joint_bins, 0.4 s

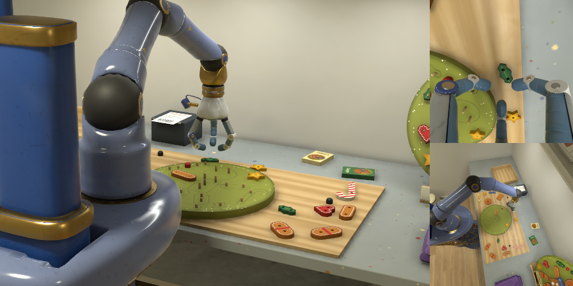R joints -22 62 -28 67 29 58 30, 644 73 53, -1 0 -100, 79 -62 -1, 39, tips 0 -28 132, 24 14 133, -24 14 132. Torso joints 540. Base. Camera -1008 -715 650, 86 41 -30, 43 -90 2

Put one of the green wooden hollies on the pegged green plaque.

131 136 129 119 129 130 132 69 128 128 128 128 128 128 128 128 128 128 128 128 128
